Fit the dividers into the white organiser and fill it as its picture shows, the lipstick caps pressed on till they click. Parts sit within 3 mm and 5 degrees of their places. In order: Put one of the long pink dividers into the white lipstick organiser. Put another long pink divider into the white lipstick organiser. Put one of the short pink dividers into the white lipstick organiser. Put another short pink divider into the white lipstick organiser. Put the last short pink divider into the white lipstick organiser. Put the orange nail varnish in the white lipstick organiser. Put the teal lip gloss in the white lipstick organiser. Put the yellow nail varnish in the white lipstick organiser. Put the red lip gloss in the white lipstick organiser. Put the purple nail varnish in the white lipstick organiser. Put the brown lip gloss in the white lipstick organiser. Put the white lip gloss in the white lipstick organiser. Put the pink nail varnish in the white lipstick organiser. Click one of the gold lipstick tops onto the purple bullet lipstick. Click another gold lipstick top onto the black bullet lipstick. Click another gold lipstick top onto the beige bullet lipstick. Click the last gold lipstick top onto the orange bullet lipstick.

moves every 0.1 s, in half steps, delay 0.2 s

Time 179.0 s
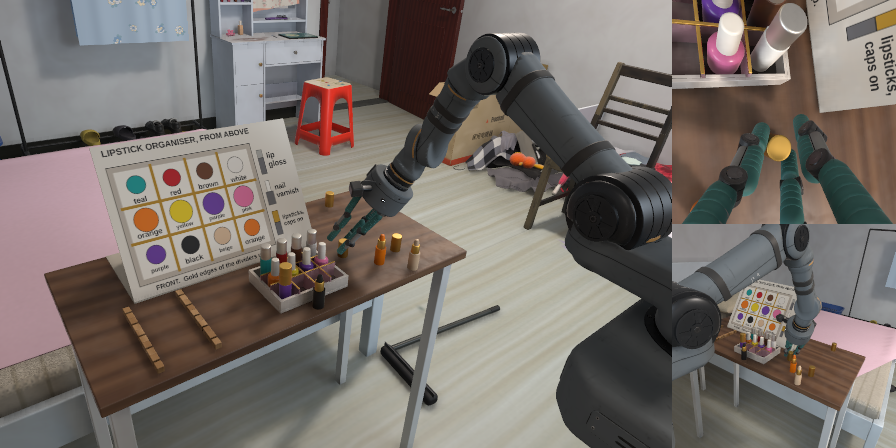C530 R514650487448585512417447519028e570541448

hold
hold
R500490500500502500500
R499478498500506500500
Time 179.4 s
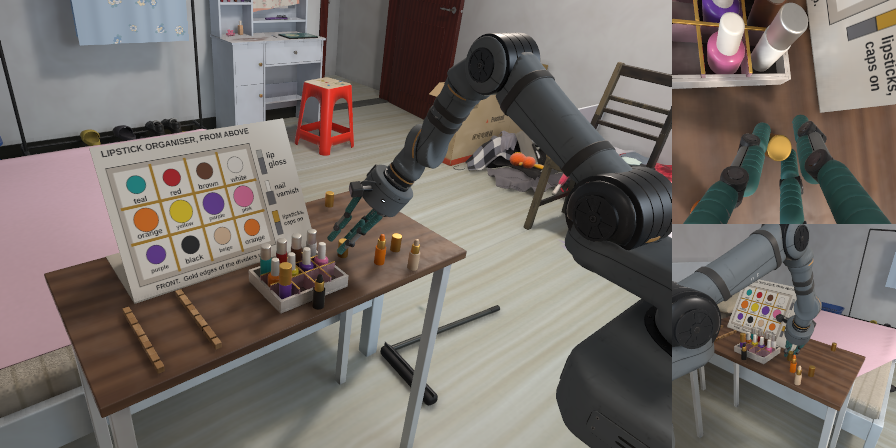C530 R514650487449585512417447519028e570541448

R497466486500516500500
R495460472500524500500
R492464456499530498500
R491472442499534498500
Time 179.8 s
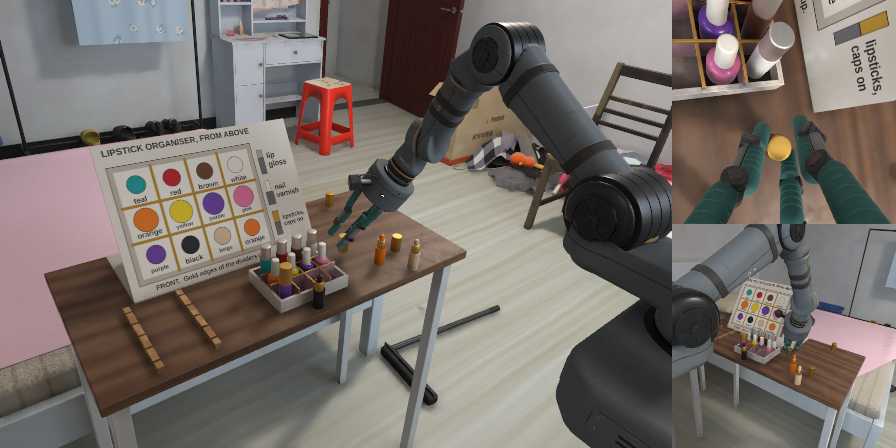C530 R513644484449585517420447528028e568534442

R493478435499536498500
R494480432499536498500
R492482433499534498500
R492482433501534497500
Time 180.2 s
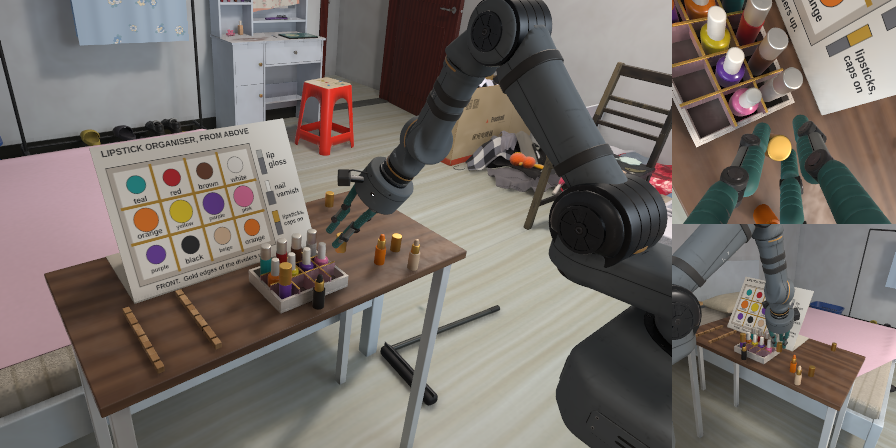C530 R511637470457585530432447550028e561525425

R491480435501536497500
R494480437501536497500
R494480443501532497500
R495480447501530497500e498524380
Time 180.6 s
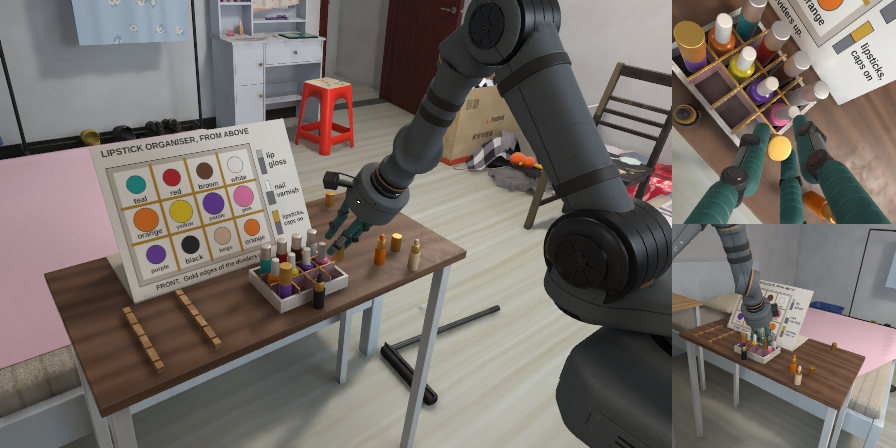C530 R510634457465585539445447564028e555522402

R496482451499528498500e506526392
R499482460501526497500e506526416
R496486470502520499500e502518442
R498494488e501512472
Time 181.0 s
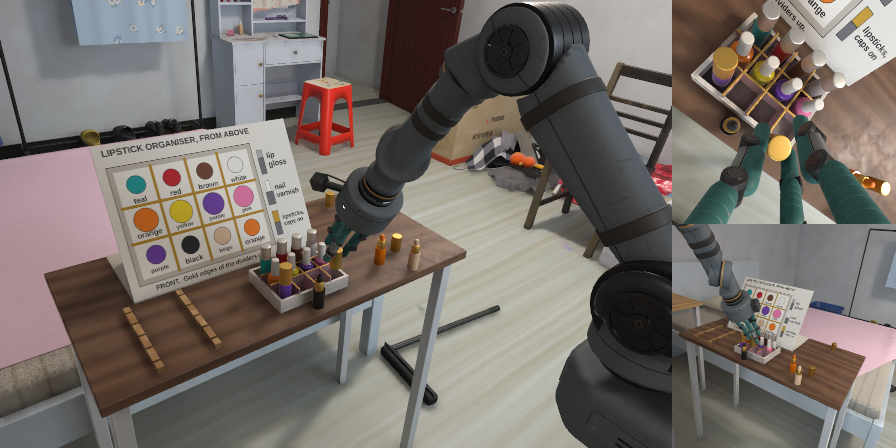C530 R509630446474585545458448574028e555526380

R497498499502504499500
hold
R498500501500500500500
R500500500
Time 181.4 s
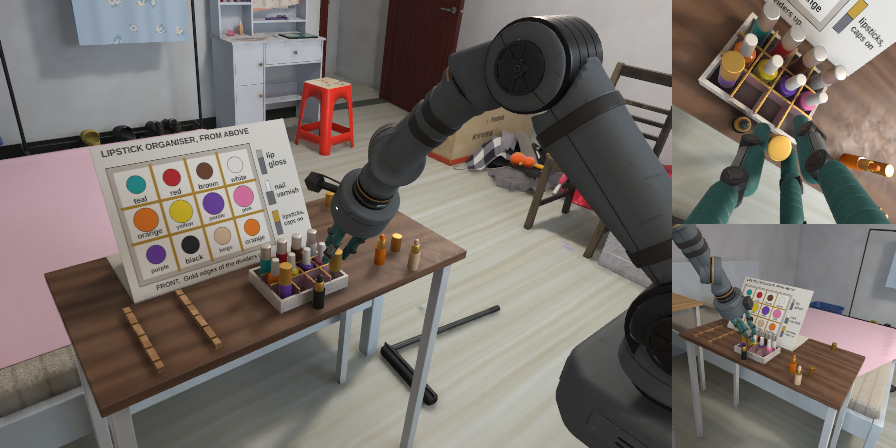C530 R508629444476585547462447576028e555528376

hold
hold
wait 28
R499482498
R495462497
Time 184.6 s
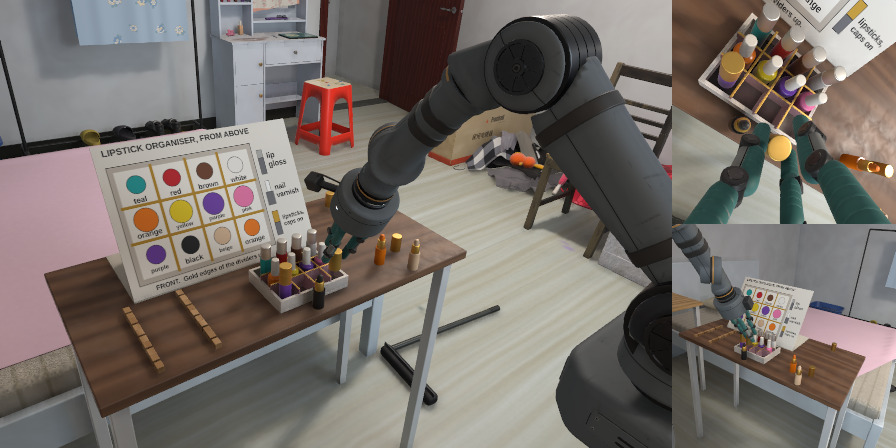C530 R508629444476585547461447576028e555528377

R477458489e492462494
R463472483e478476499
R466516486e477512499
R480556490e478546503
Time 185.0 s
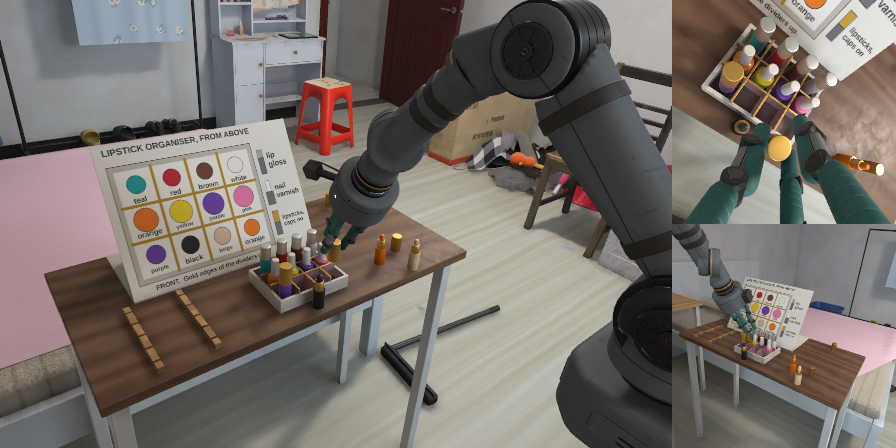C530 R505622443476585547462447576028e553522375

R494562496
R499548498
R500536500
R500524500
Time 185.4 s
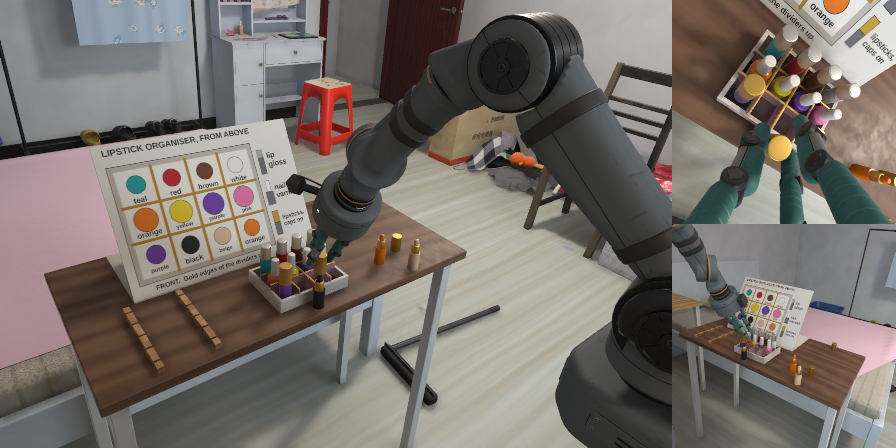C530 R502633441476585547461448576028e550530376

R502512499
R500504500
hold
hold
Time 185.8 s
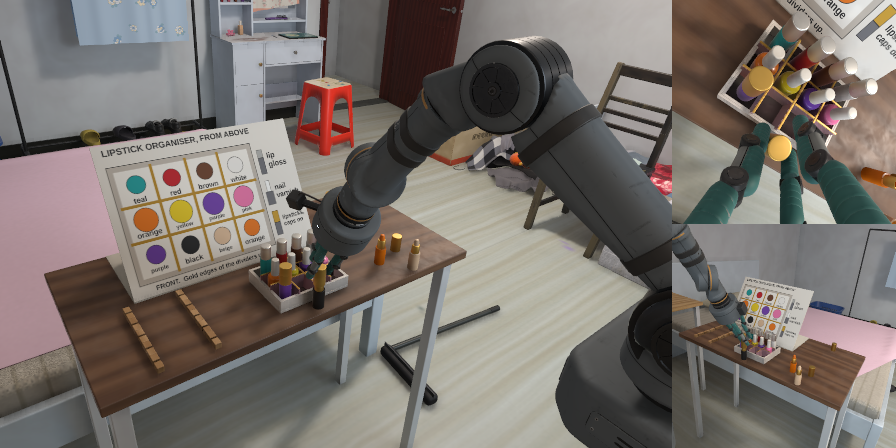C530 R502637441476585547461447576028e550533376

hold
hold
R503500501
hold
hold
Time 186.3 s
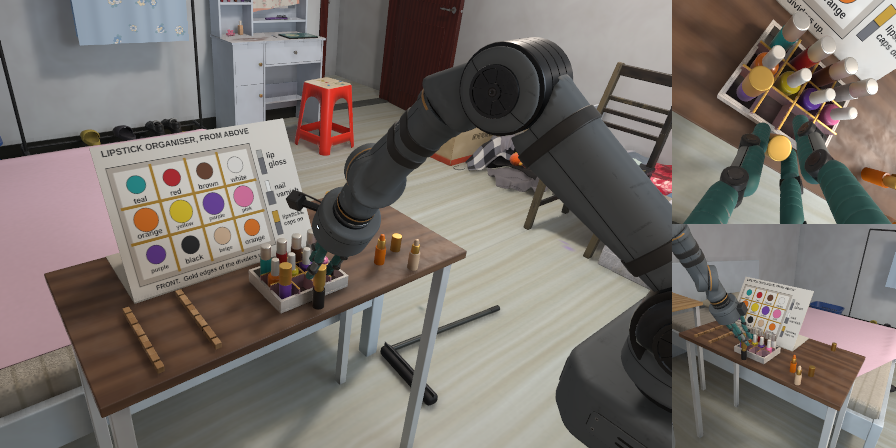C530 R502637441476585547461447576028e550533376

R500498500
hold
R500500500
hold
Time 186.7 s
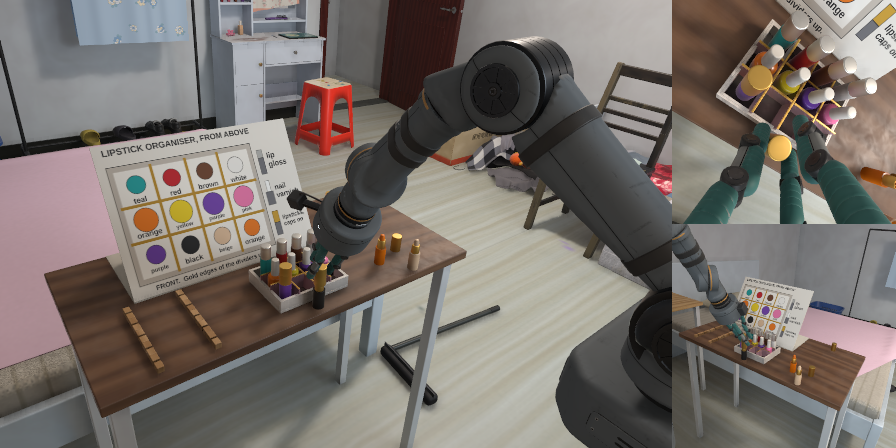C530 R502636441476585547461447576028e550533376

R500506500
R500516500
R500520500
R500516500
R500510500
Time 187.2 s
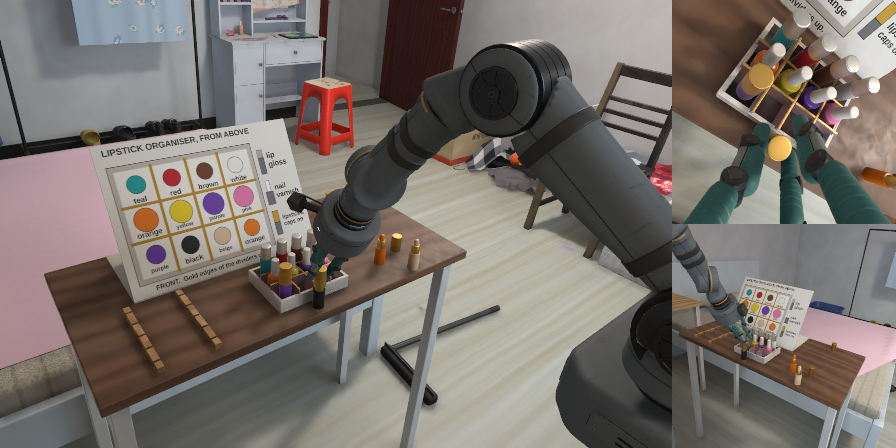C530 R502639441476585547461448576028e549536377

hold
R500508500499500498500
hold
hold
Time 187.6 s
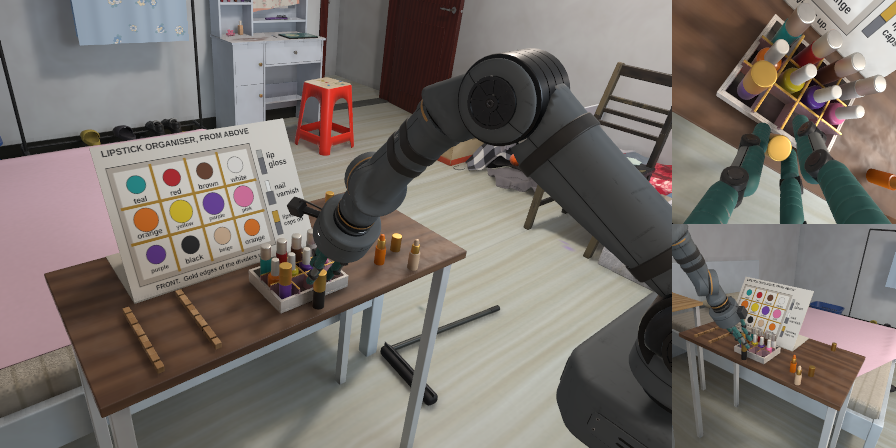C530 R502640441476585547462447576028e549536377

hold
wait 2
R500494500
R500482500500496500500
R498474501500486500500
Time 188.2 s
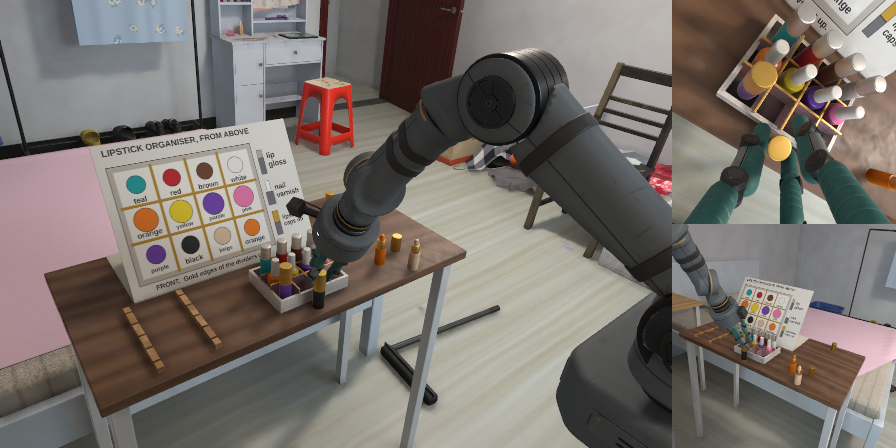C530 R502640441476585547461447576028e549536377

R499474498500474500500
R496476501500466500500
R492476503498464501500
R491476503498462501500
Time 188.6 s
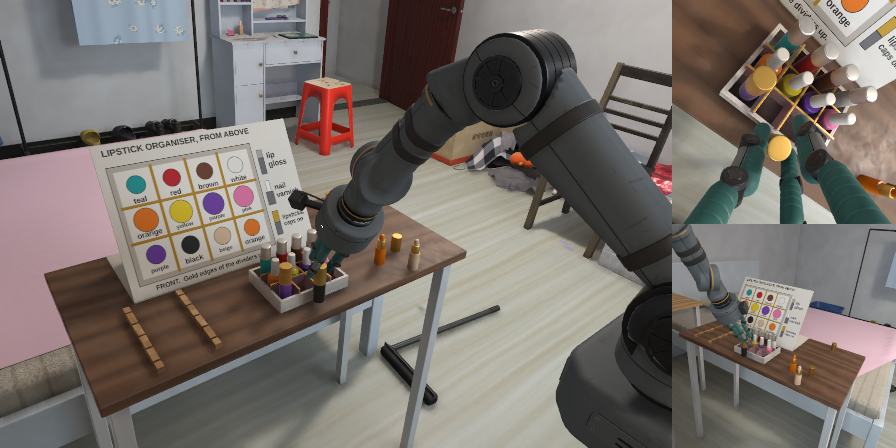C530 R501635441471585544451447569028e551528380

R491476505498462501500
R489478506498462501500
R488480508498462501500
R484484509498460501500
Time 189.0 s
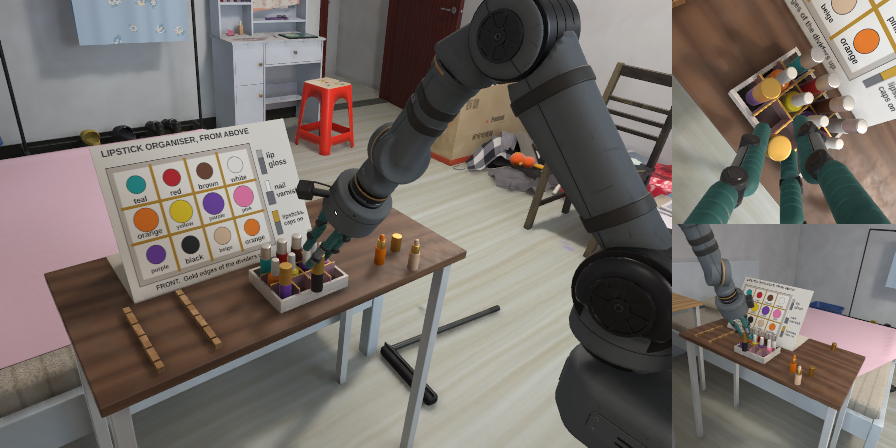C530 R499629442460585535434447554028e553519391

R482486510496460501500
R483490512496462501500
R482492515498462501500
R481498513498462501500
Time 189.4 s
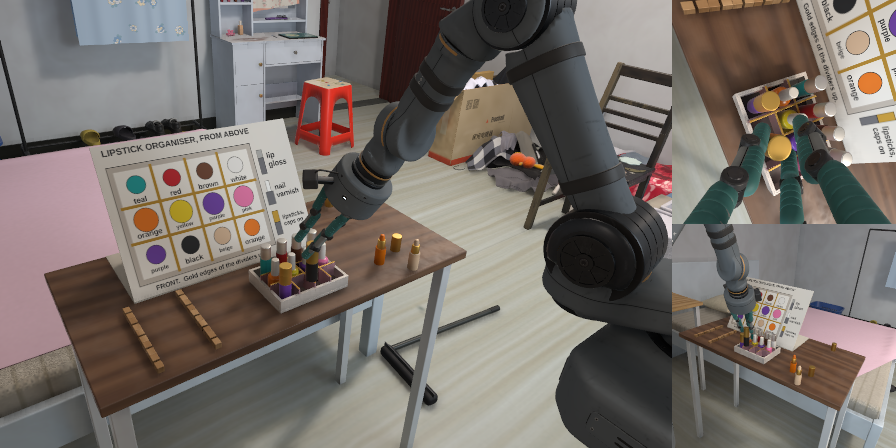C530 R496625444452585522422448533028e557516405

R482504510498462501500
R488512508499468503500
R496518506501478502500
R499512503501488502500
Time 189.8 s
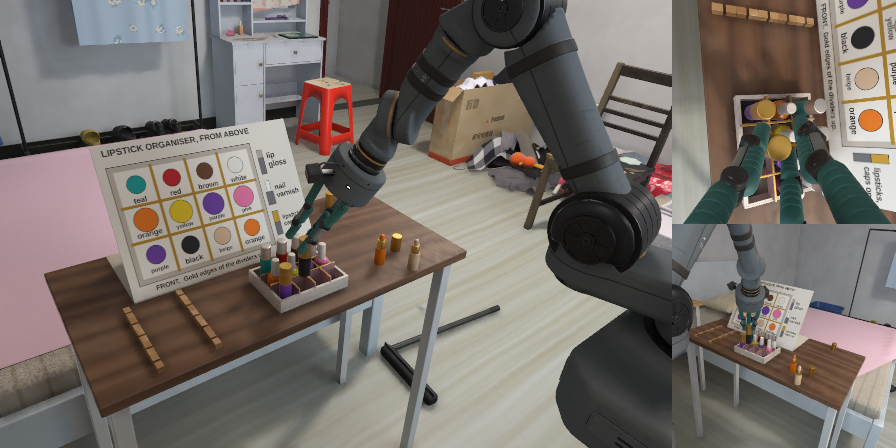C530 R492626447449585507415448511028e558519415

hold
hold
hold
R500500500
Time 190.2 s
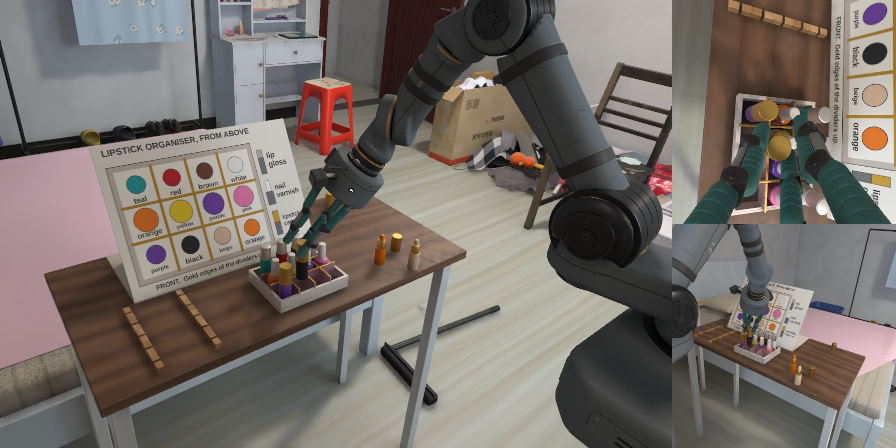C530 R492628447447585503415447504028e558521417

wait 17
R500502500
R500518500
R501532502
R501538502
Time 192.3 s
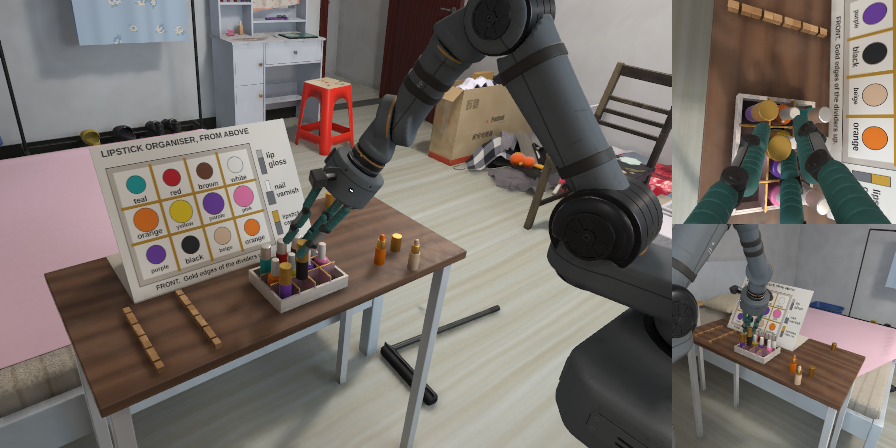C530 R492629447447585503415447504028e557521418

R500534500
R499526498
R502518499
R500510500
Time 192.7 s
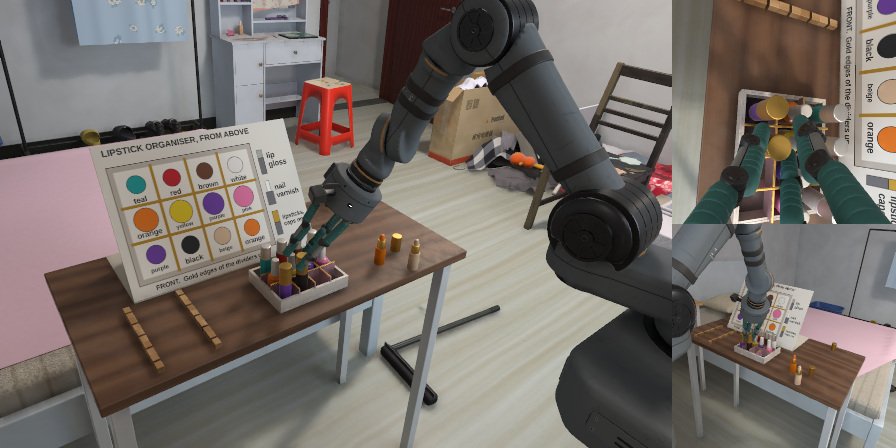C530 R492637447447585503415447504028e554526421

R500504500500500500515
R500502500500500500508
hold
hold
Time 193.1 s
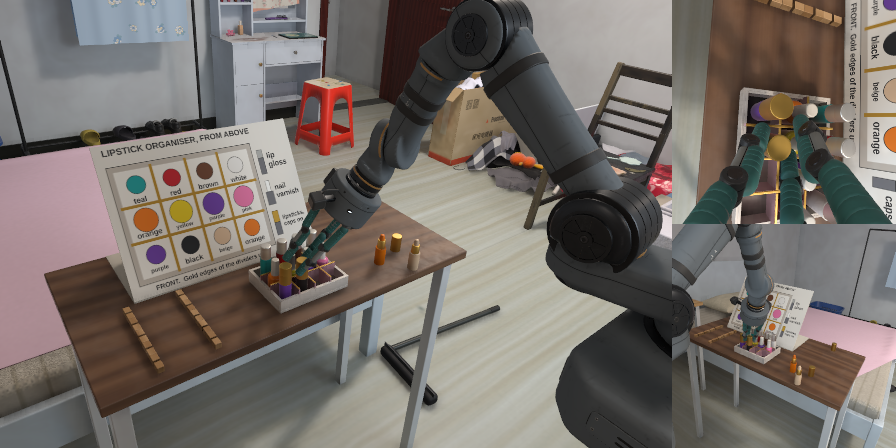C530 R492638447447585503415447504034e554527421

hold
hold
R500486500500500500496
R500470500
R503448501497504499500
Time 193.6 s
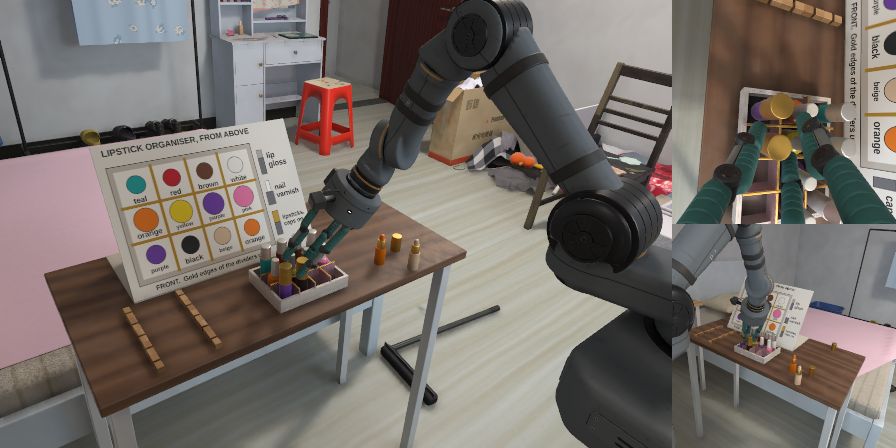C530 R492637447447585503415447504032e554526421

R509436508497508497500
R533450529495516491500
R557474551491524484500
R570494565490528482500
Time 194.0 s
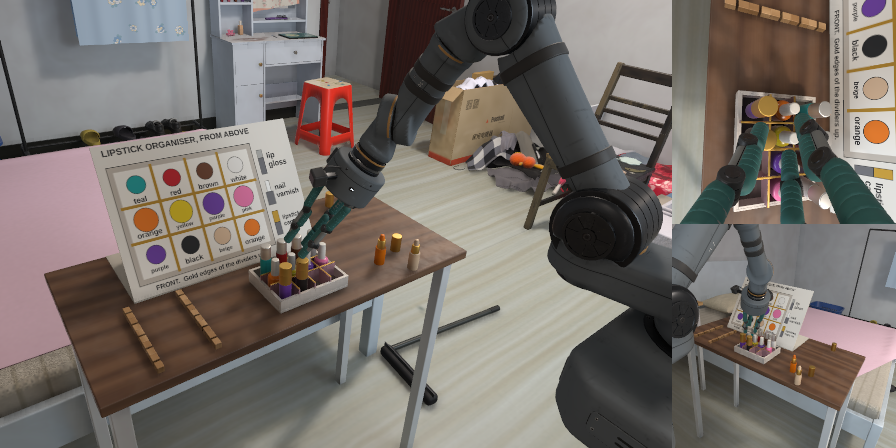C530 R495626449450587505414450511032e560519417

R576504570490530482500
R575508568490530482500
R575508566492528482500
R573508566492528482500
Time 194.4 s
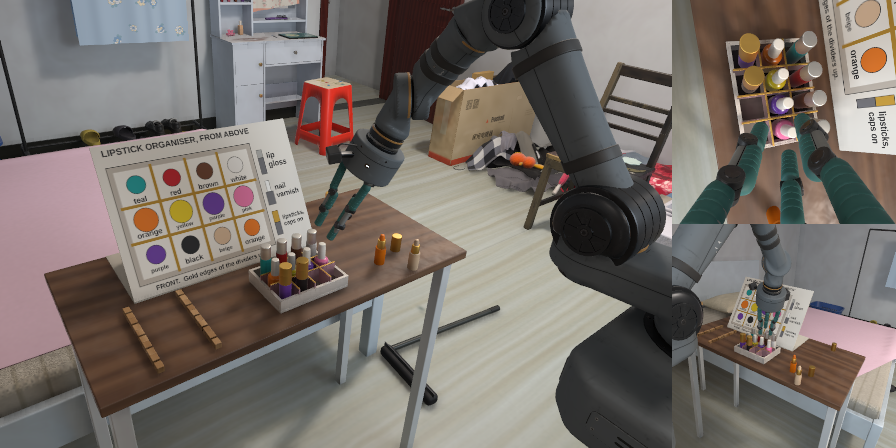C530 R511625464463593507413463533032e565520422

R573508566492530482500
R575510568492530482500
R575512566492528482500
R572518565490528482500
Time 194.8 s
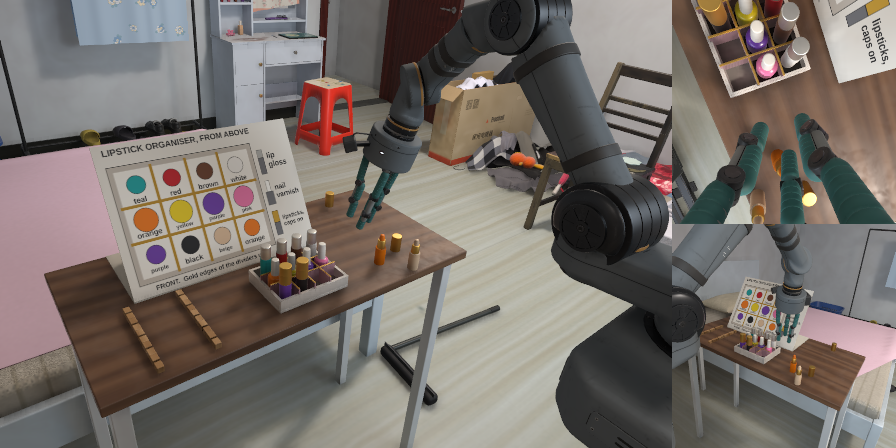C530 R527627478477597507418477553032e569523430

R569528561490528482500
R563544557492528482500
R554556549494528481500
R536560532495524485500
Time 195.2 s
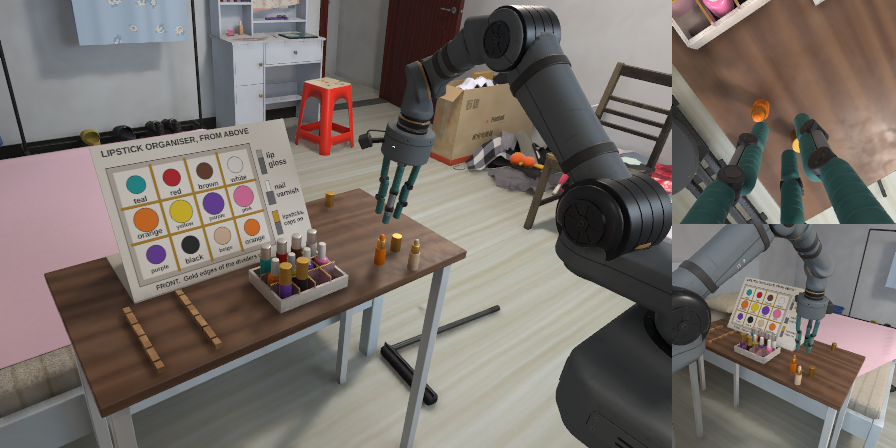C530 R542633491491600503430492571032e571533442

R518554517496518489500
R504532507498510494500
R501510502
R500500500
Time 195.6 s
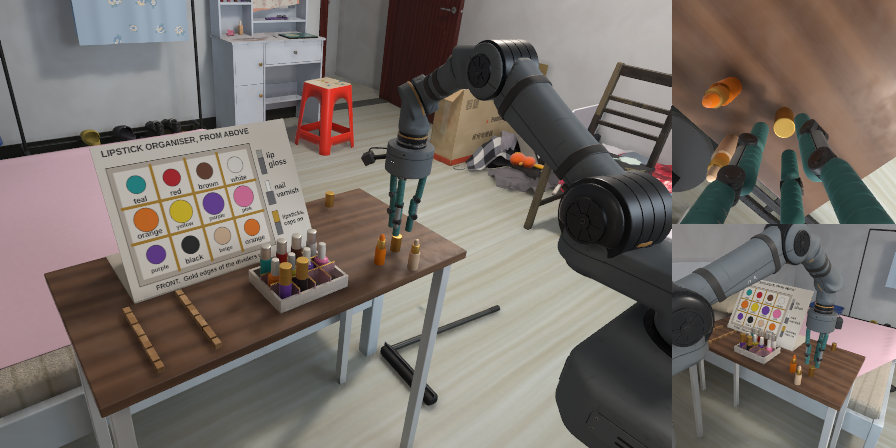C530 R547644496501600499440501580032e570545449

hold
R498502501
R500516500
R500528500
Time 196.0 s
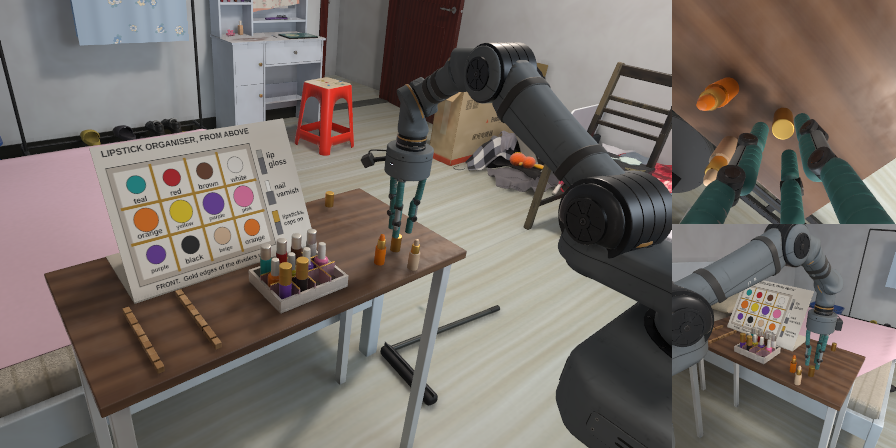C530 R547644496500600499440501580032e570544449

R501530497
R500524500500500500483
R500514500
R500506500
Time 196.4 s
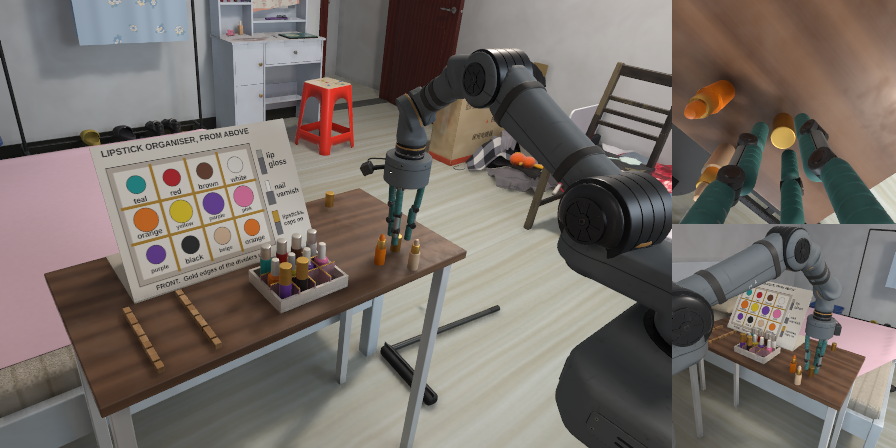C530 R547650496500600499440501580031e569548450

R500502500
hold
hold
hold
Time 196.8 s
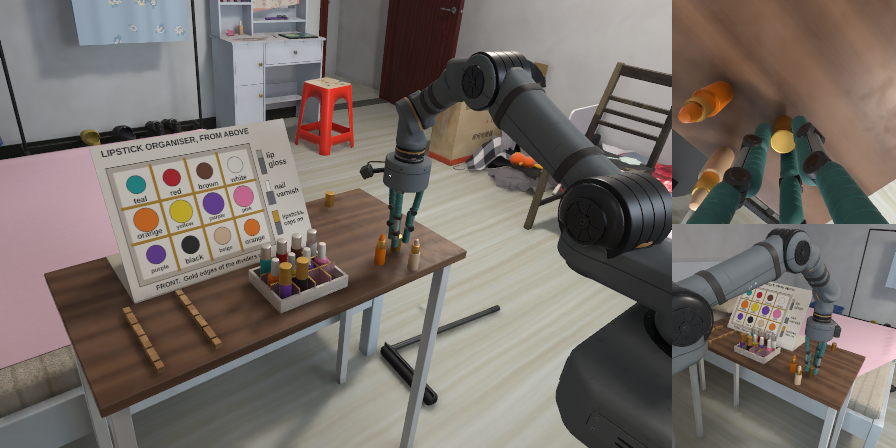C530 R547651496500600500440501580024e569548450

hold
R500488500
R500472500
R501450497
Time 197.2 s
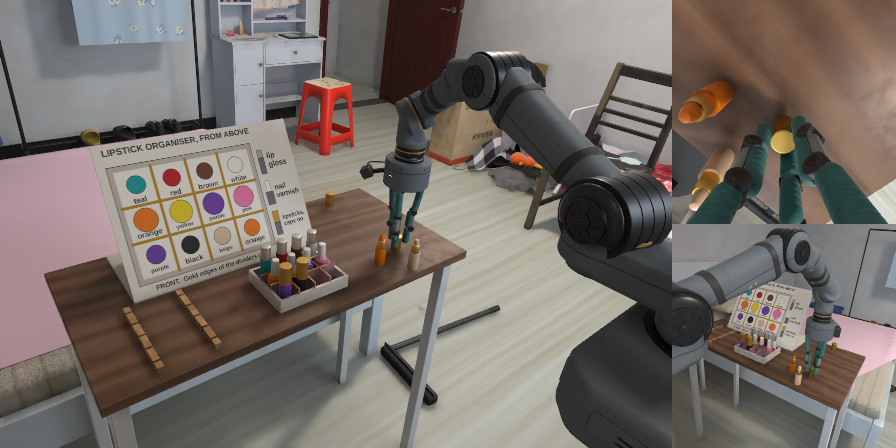C530 R547650496500600499440501580024e569547450

R503434491
R509422476
R516420461
R526436439
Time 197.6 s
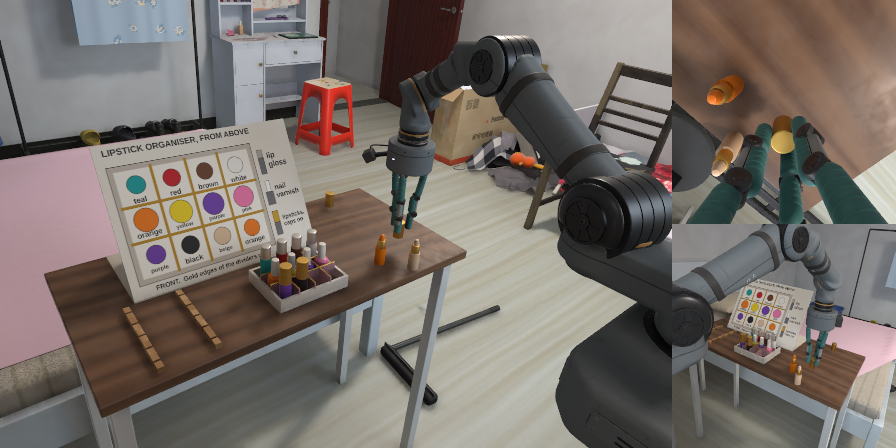C530 R548636494500600500440500580024e571538445

R532460424
R527494436
R518518458
R508520480
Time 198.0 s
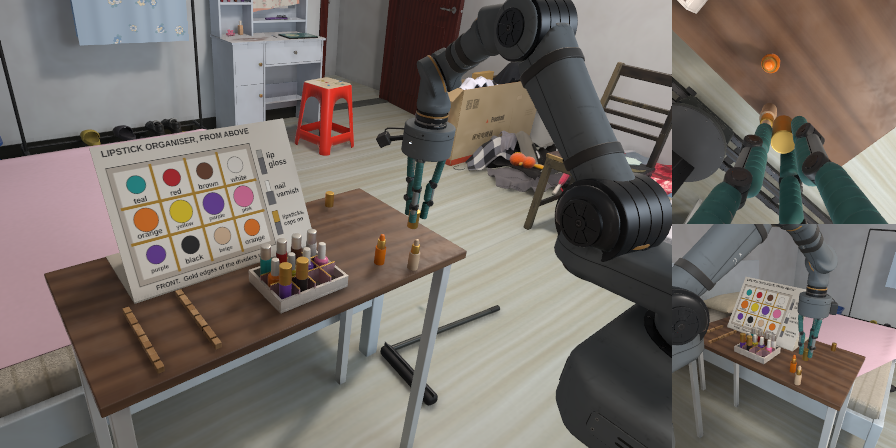C530 R554628479500600500440500580024e575524434

hold
hold
R500500500
R500504500
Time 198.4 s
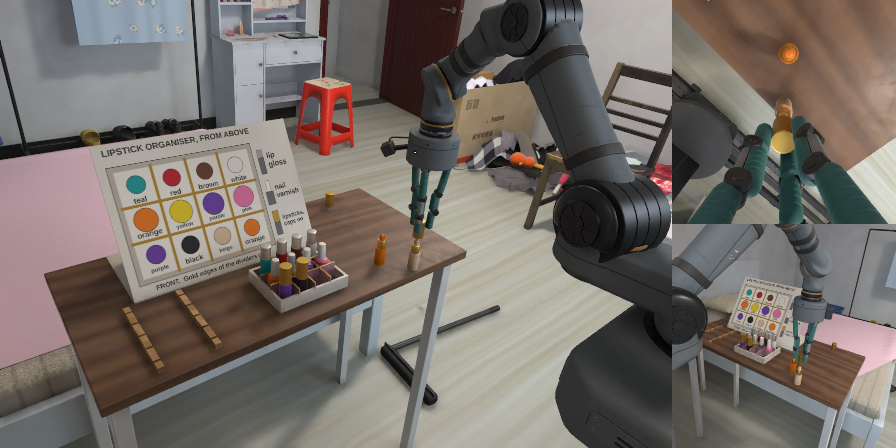C530 R555630478500600499440501580024e575524433

R500516500
R502530499502500499500
R502532499
R500526500
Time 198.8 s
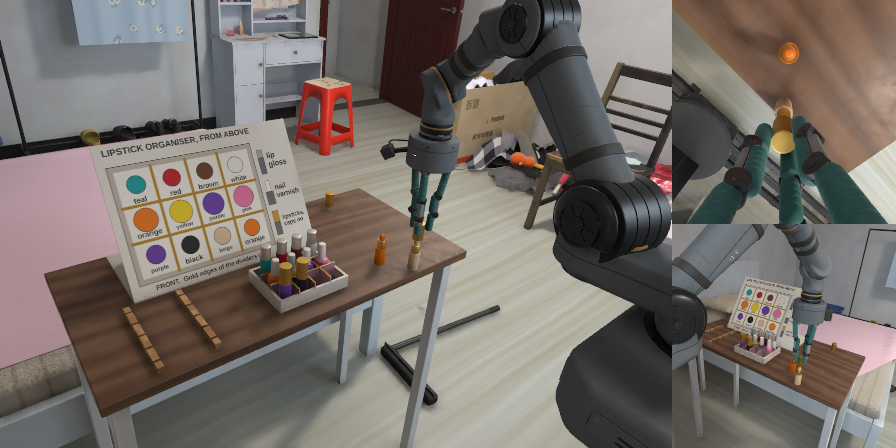C530 R555633478501600500440501580024e574525434

R500514500
hold
hold
hold
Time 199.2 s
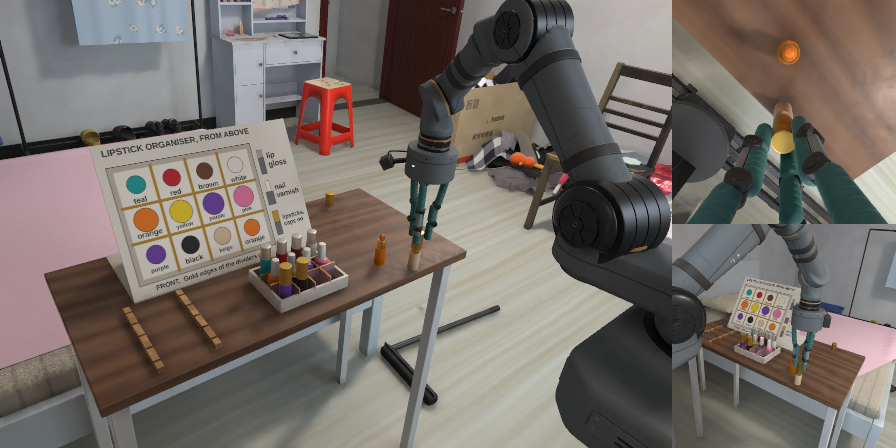C530 R555637478501600500440500580024e573526436

R500510500
R500520500
R498520501
R498514501
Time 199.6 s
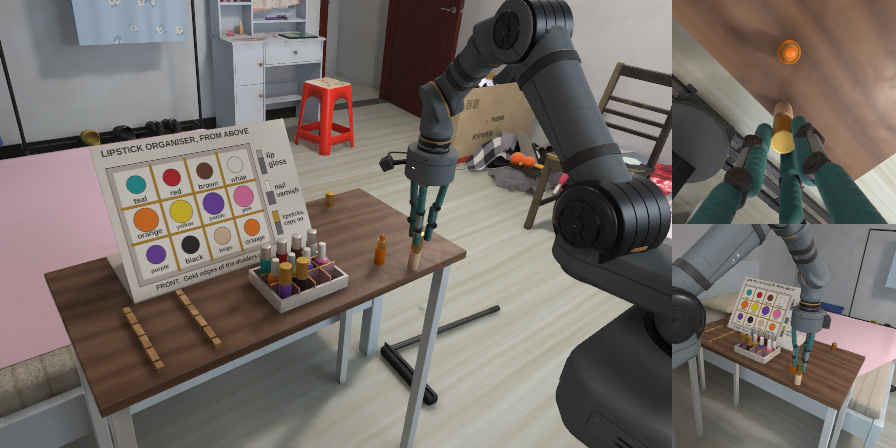C530 R555639478501600500440501580024e573527436

R500508500
hold
hold
R500492500
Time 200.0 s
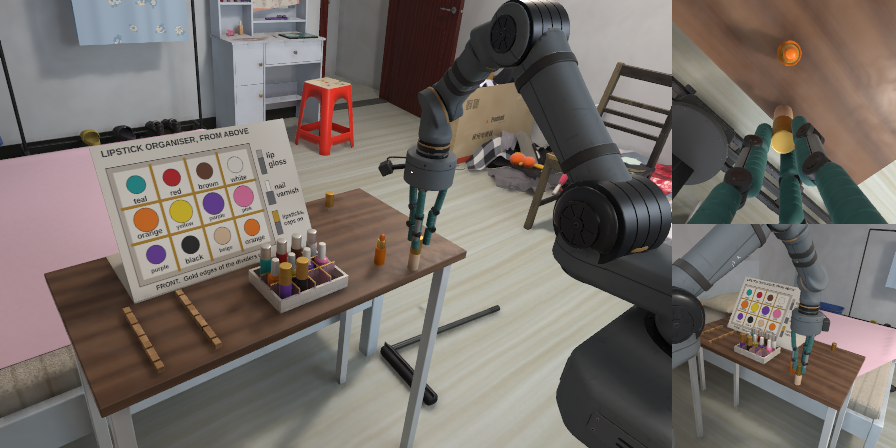C530 R555640478500600500440500580024e572528437

R497476497499498498500
R475458487500490500500
R448452477500482500500
R423460465500478500500
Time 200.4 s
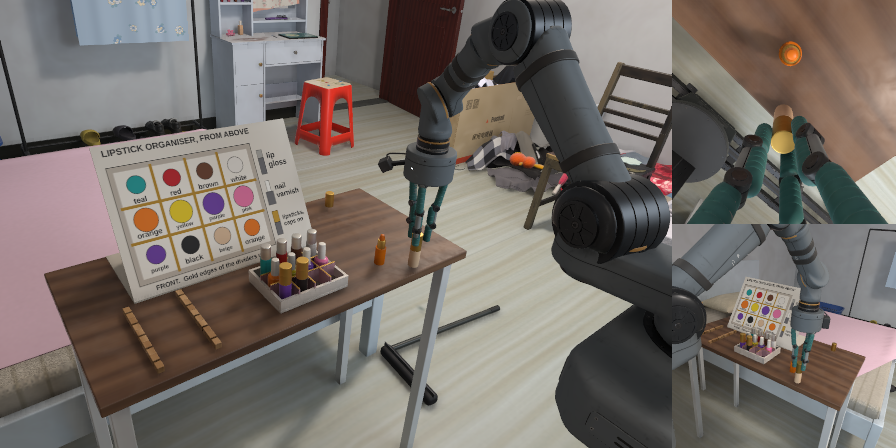C530 R553635477501600500438500578024e572526434

R408474457499476498500
R401480455500474500500
R401482455500474500500
R401482455500474500500
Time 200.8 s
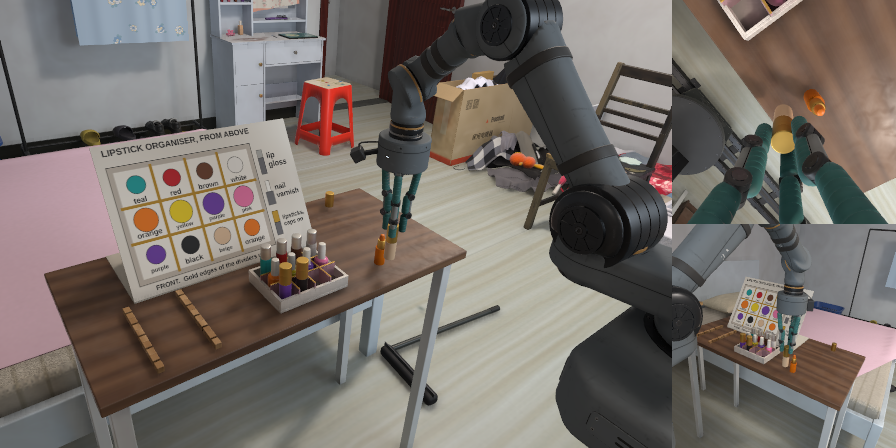C530 R534628468501600501425501566024e563524426

R400482453500474500500
R403484454499476503500
R405490456499476503500
R428510467501480502500
